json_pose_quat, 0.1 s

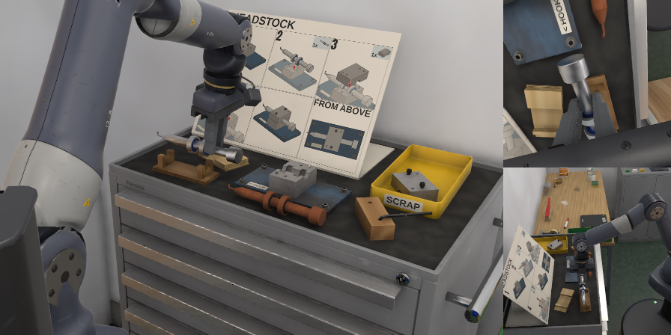R 521 -256 74, 12 11 -99, -78 63 -2, 16. Base. Camera -567 -170 526, 90 -13 -42, -14 -99 2
{"arm": {"position": [0.521, -0.256, 0.074], "rotation": [0.076, -0.429, 0.900, 0.024], "gripper": 0.016}, "base": [0.000, 0.000, 0.000]}

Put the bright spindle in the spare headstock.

{"arm": {"position": [0.499, -0.296, 0.076], "rotation": [0.076, -0.425, 0.902, 0.024], "gripper": 0.000}}
